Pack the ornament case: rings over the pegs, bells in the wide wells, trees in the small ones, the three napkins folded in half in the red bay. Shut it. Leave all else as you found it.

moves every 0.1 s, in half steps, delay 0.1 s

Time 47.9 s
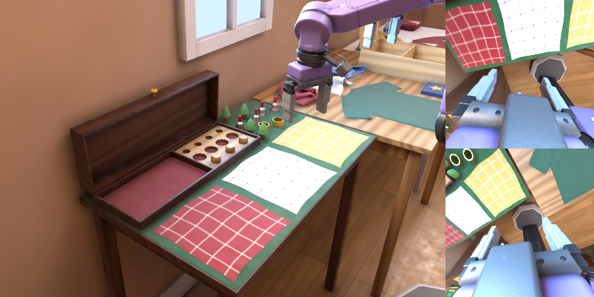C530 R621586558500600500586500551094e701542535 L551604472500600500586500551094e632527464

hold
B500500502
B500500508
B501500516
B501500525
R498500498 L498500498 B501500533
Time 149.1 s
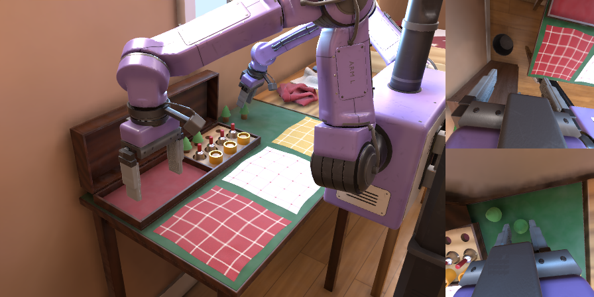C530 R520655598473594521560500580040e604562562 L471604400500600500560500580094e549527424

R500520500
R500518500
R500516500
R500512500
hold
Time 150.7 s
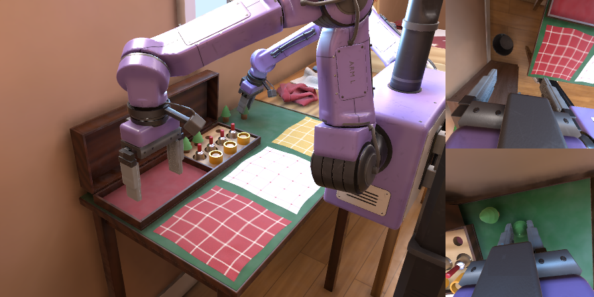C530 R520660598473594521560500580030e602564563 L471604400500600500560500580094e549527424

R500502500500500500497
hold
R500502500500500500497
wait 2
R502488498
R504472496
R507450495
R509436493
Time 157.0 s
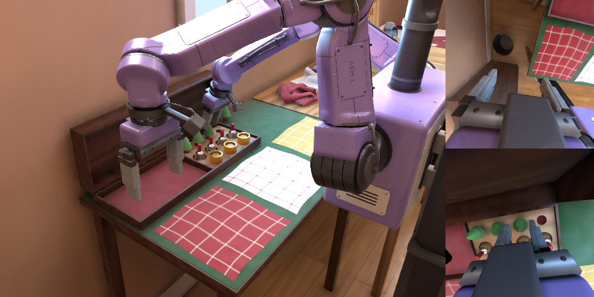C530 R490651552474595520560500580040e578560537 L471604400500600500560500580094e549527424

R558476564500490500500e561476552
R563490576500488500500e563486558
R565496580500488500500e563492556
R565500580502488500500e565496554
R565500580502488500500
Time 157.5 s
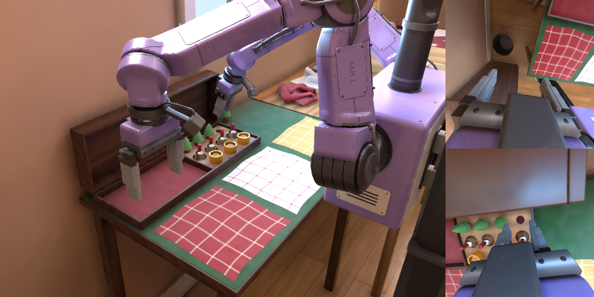C530 R501646564472594518554500584040e590555547 L471604400500600500560500580094e549527423

R562502582502488500500
R550504585500488500500
R530508583500490502500
R497516570
R467522555
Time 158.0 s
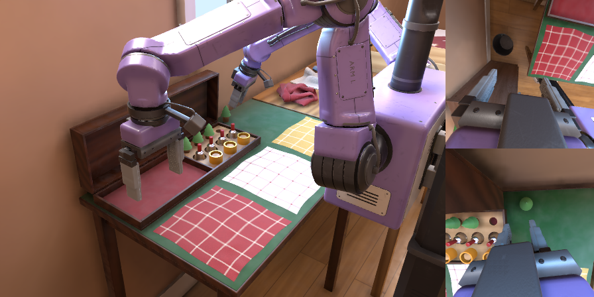C530 R513646584469594515546500589040e603559559 L471604400500600500560500580094e549527423

R450526539
R451530529
R462534518
R475536512
R485534505
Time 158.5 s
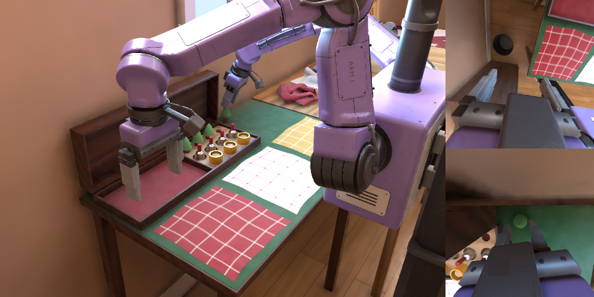C530 R504652591470594515546500589040e595567560 L471605400500600500560500580094e549527424

R492528503
R496522502
R500518500
R502518500
R500516500
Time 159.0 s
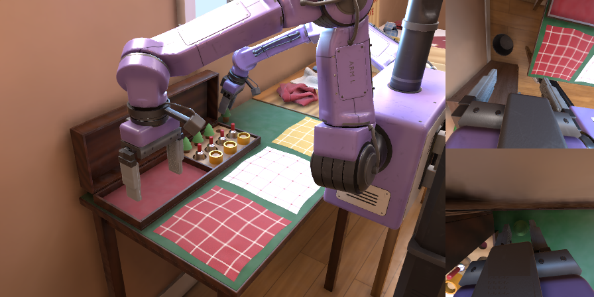C530 R502658592469594515546500589040e592571560 L471604400500600500560500580094e549527424

R500512500e500510504
Re504506504
hold
hold
hold
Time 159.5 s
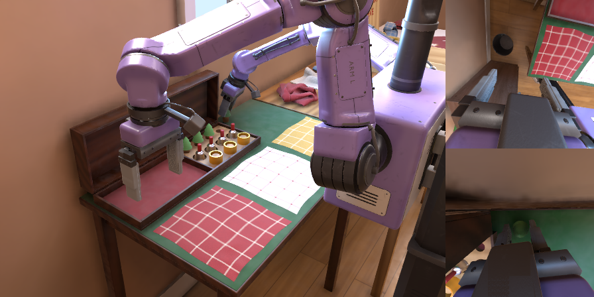C530 R502660592469594516546500589040e592573561 L471604400500600500560500580094e549527424

R500500500500498500497
hold
hold
R500500500500500500497
hold
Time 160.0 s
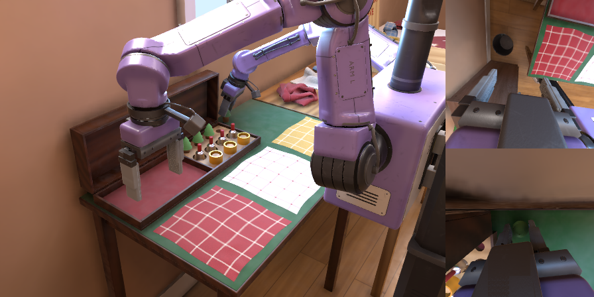C530 R503660592469594515545500589034e592573561 L471604400500600500560500580094e549527424

R500500500500500500497
hold
R500500500500500500497
hold
R500502500500500498497
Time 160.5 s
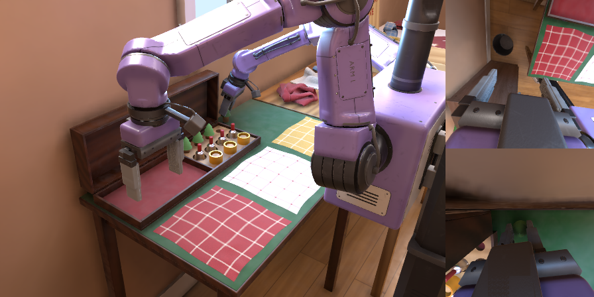C530 R503660592469594515545500589030e592573561 L471604399500600500560500580094e549527424

hold
R500502500500500500497
hold
hold
hold
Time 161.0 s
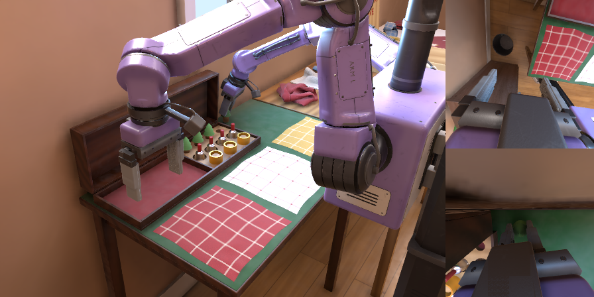C530 R503660592469594515545500589029e592573561 L471604400500600500560500580094e549527424

R500488500
R504474498
R511456495
R523448488
R538444478
R549444469
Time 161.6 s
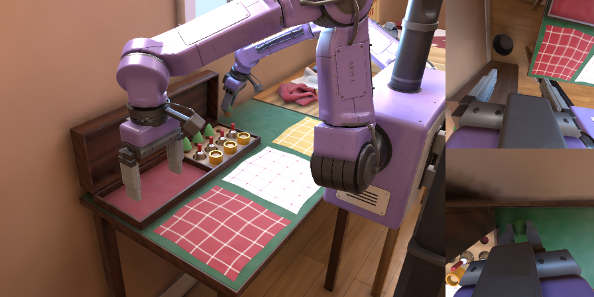C530 R506652590469594515545500589029e597566560 L471604400500600500560500580094e549527424

R552444459
R543448450500502498500e546444486
R512462439498508498500
R478478432498514498500
R453492427498518498500
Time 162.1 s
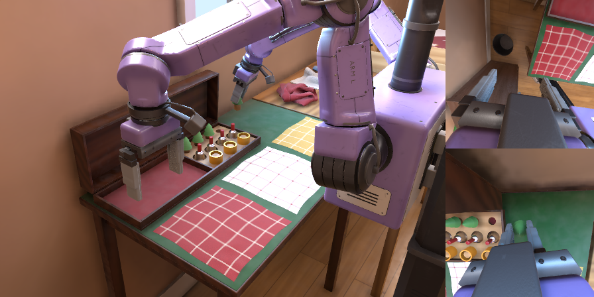C530 R512642579470594516549500587029e603554556 L472604400500600500560500580094e549527424

R443498428498518498500
R444500432498518498500
R450502439500516500500
R458514454500512500500e453512467
R465530469
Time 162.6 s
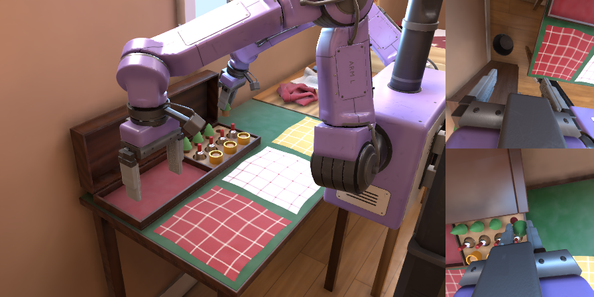C530 R500642565473594520559500581029e590553545 L471604400500600500560500580094e549527424

R477542486
R486546497
R494542501
R498534502
R500528500
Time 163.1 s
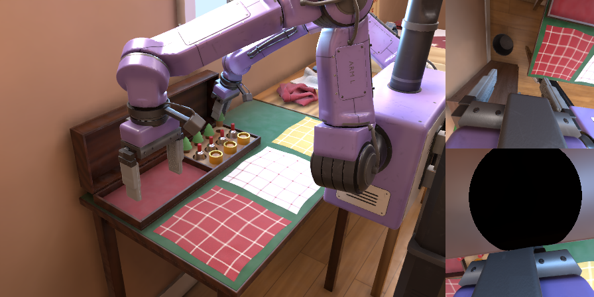C530 R497651563474595520560500580029e585558545 L471604400500600500560500580094e549527424

R500520500
R500512500
hold
hold
hold
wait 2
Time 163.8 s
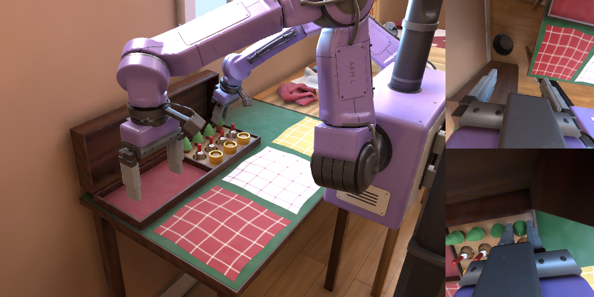C530 R497654563474594520560500580029e584560545 L471604400500600500560500580094e549527423

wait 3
R500506500
R500512500
R500516500
R500516500
R500516500
R500514500
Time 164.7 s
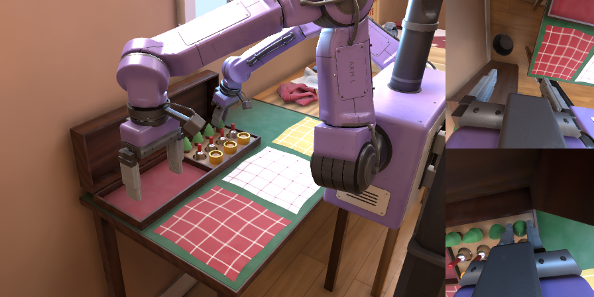C530 R497657563474594520560500580029e583561544 L471604400500600500560500580094e549527423

R500510500
hold
hold
hold
hold
R500502500500500500511
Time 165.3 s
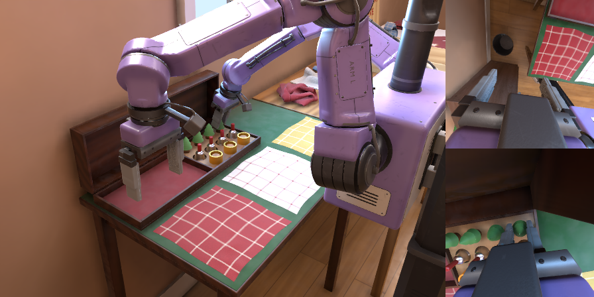C530 R497658563474594520560500580029e582561544 L471604400500600500560500580094e549527424

hold
hold
hold
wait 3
L501508506498502498500
L505520515497506494500e492500497
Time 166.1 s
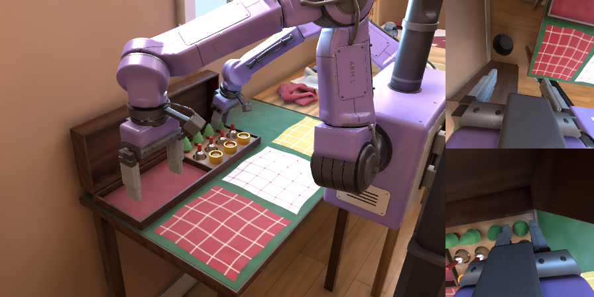C530 R497658563474594520560500580040e582561544 L471604400500600500560500580094e549527423

L509536529495512487500e485500493
L514550542494520481500e477500488
L521562554492526477500e469502487
L528572565491532473500e463504484
L537578578491538473500e460506482
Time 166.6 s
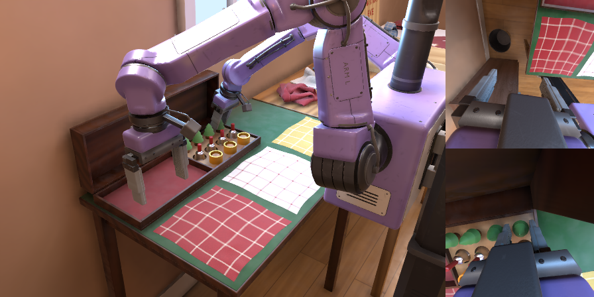C530 R497658563474594520560500580040e582561544 L473612406510599496568497573094e545527422

L544582589491546473500e456508480
L553580597492552475500e452508477
L560574606494558477500e448510473
L568566613498562482500e449512471
L573554619501566486500e449516469
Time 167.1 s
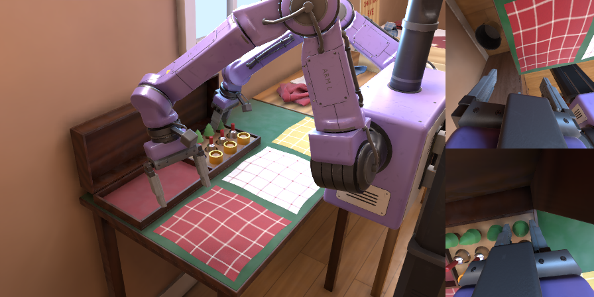C530 R497658563474594520560500580040e582561544 L484631428526595481589485543094e533529417

L579540624507568491500e449516467
L582524626514568497500e451518465
R502498500 L587510623518566500500e453520469
L593502615518562502500e454522476
L596492606518558502500e455524484
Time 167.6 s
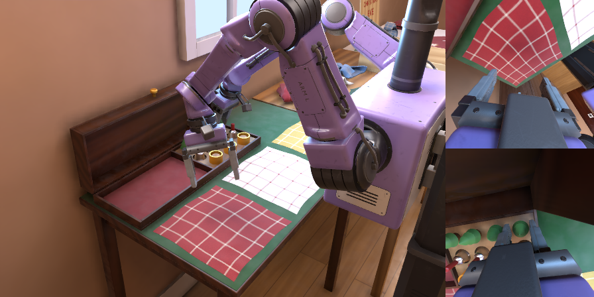C530 R497658563474594520560500580040e582561544 L501638454518595475598479493094e523533411

L593484595520554504500e457524486
L588474585524548506500e461522484
R500500500 L579466576526542506500e465522483
L570462565526536506500e469520485
L561462556524530506500e473520485
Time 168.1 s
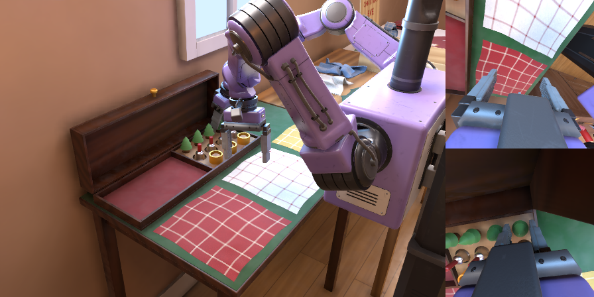C530 R497658563474594520560500580040e582561544 L520633473506599485588488455094e516538409

L550464545522524506500e477516488
L539468536520518504500e483514488
L528474525516514504500e487510491
L519484516e490506495
L509492507504504500500
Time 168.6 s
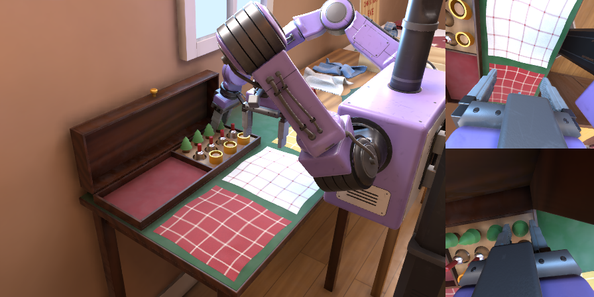C530 R497658563474594520560500580040e582561544 L530626482500600499580499440094e512540407

hold
hold
hold
R502484498500500500516 L500506500500500500497
R504468496 L500512500
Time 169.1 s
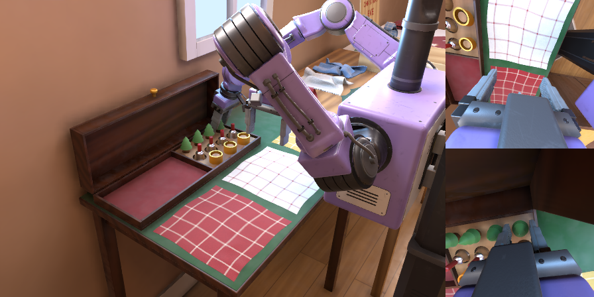C530 R497658563474594520560500580041e582561544 L530626483500600500580500440091e512541407

R509446495e524472502 L500518500500500500497
R513434491e530466501 L500520500
R524432482500496498500 L500524500500500500497
R535440473500490496500 L500528498
R539460470501478492500 L500532498500500500497
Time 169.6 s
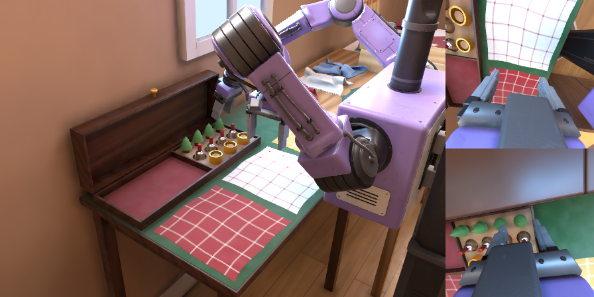C530 R500646561474594520559500581056e587555544 L530630483500600500580500440085e511541408

R541480468501468488500 L502534498
R543494466499462486500 L500538500500500500497
R548498462499460486500 L500542502
R554500461501458486500e536492522 L500544500500500500497
R556498459501458486500 L500546500
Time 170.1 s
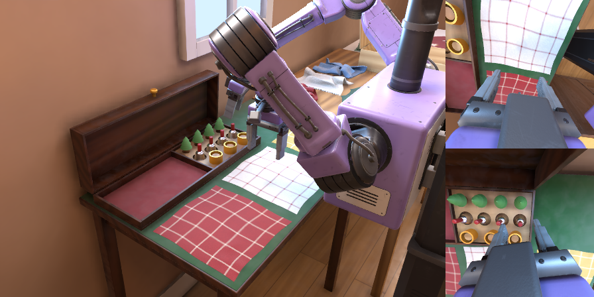C530 R511642553478597514534495594056e597549547 L530639483500600499580500440076e509543413

R556500457502458484500 L500546498502500500497
R556498457500460484500 L500546500
R556500459502460484500 L500544500500500500497
R554500459501460486500 L500542500500500500500e490514525
R552500461501458486500 L500540500500500500497e490514523
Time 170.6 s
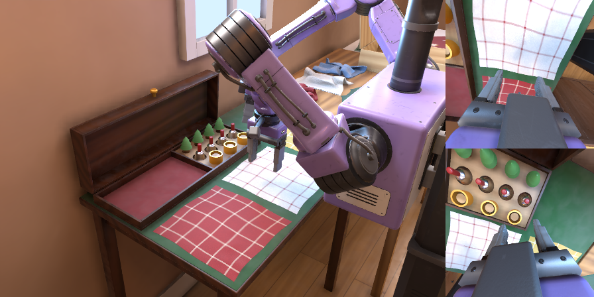C530 R523642544485598509503491600056e604547550 L530649483500600500580500440070e508545418

R552500463499460486500 L500538500e492514521
R552504463499460486500 L500536500500500500497e494512522
R554506461499458488500 L500534500
R556510459499458490500e524506518 L502532500500500500497
R556514457499458492500e526508519 L500530500
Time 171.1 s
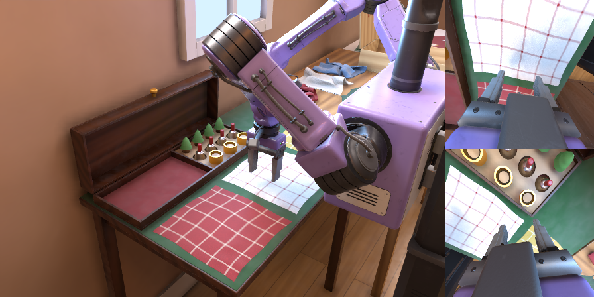C530 R534643536492600505472492596056e609547553 L530657483500600500580499440061e506548423

R556516457499458492500e524508518 L500528500502500500497
R554518457499458494500 L500526500
R554518459499458494500 L500524498
R552518459497458494500 L500522498
R552518461497458492500 L500520500
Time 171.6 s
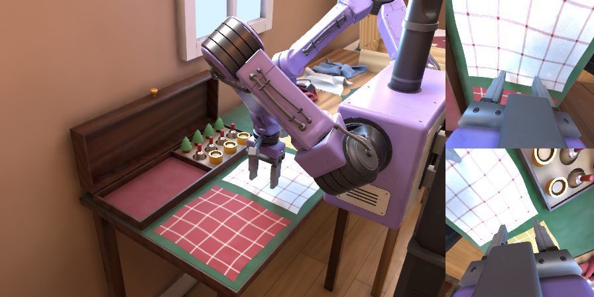C530 R546647527495600502443495582056e614549556 L530663483500600500580500440058e506550426

R548518462497458492500 L500518500
R541518470499458494500e504516516 L500516500500500500497
R535520475499462494500e500518516 L500514500
R530534479498472496500e491518513 L500512500
R526548480e481516506 L500510500
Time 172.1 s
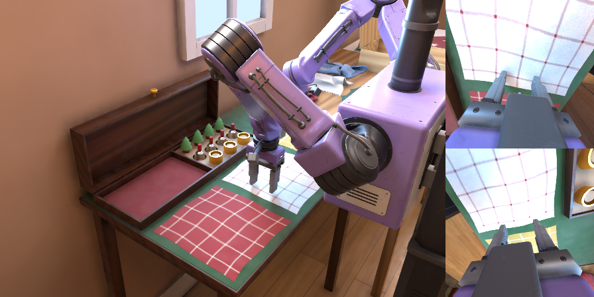C530 R554651521499600500423499564056e615551559 L530666483500600500580500440055e506551428

R520558484e472518503 L500508500
R511560491500498500500e466520503 L500506500
R504556496 L500506500
R502548498 L500506500
R502538500
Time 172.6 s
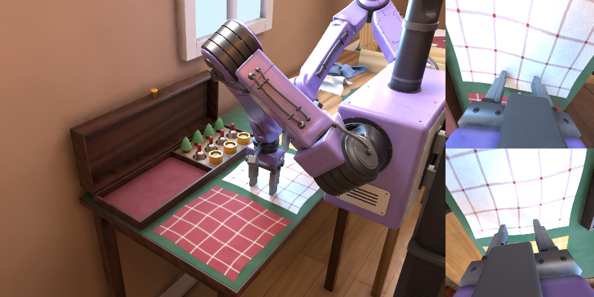C530 R557664519500600500420500560056e608555560 L530668483500600500580500440055e506552430

R500528500 L500504500
R500518500 L500504500
R500514500 L500506500
R500512500 L500506500
R500512500 L500508500
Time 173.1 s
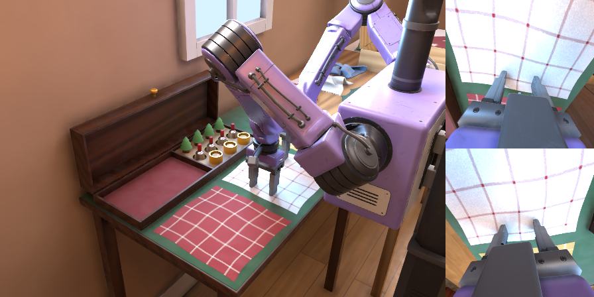C530 R558668519500600500420500560056e605557559 L530668483500600500580500440055e506552430

hold
hold
hold
R498506500500500500496 L500506500500500500496
R498504500
R498504502500500500496 L500504500500500500496
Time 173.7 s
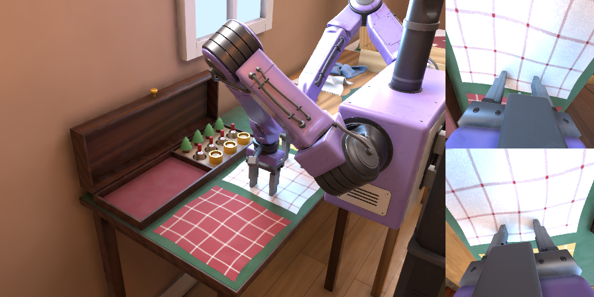C530 R558668518500600500420500560054e605557559 L530668483500600500580500440052e506552431

hold
R498504502500500500496 L498504500500500500496
hold
R500504500500500500496 L498504502500500500496
hold
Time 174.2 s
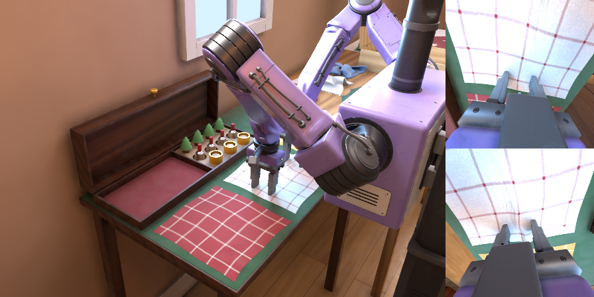C530 R558668519500600500420500560043e605557559 L530668483500600500580500440041e506552431

R500504500500500500496 L500504500500500500496
hold
R498504502500500500496 L500504500500500500496
hold
R500504502500500500496 L498504500500500500496
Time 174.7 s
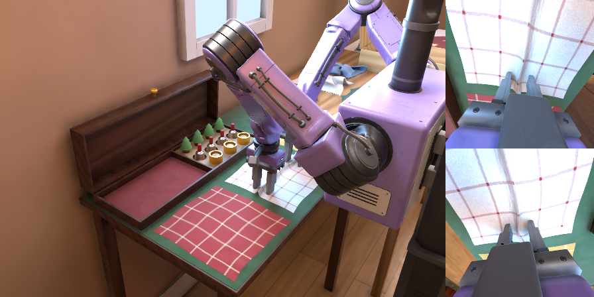C530 R558668518500600500420500560036e605557559 L530668483500600500580500440034e506552431

hold
R500504500500500500496 L498504502500500500496
hold
R500504500500500500496 L500504500500500500496
hold
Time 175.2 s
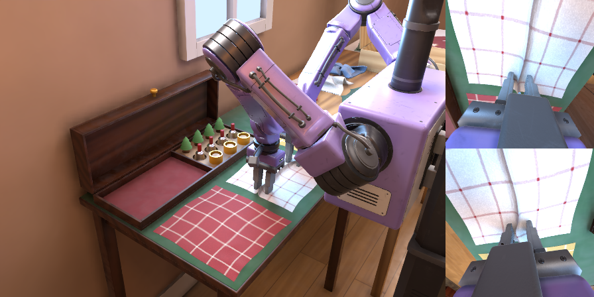C530 R558668518500600500420500560028e605557559 L530668483500600500580500440026e506552431

R498504502500500500496 L500504500500500500496
hold
R500504502500502500496 L498504500500500500496
hold
R500504500500500500496 L498504502500500500496
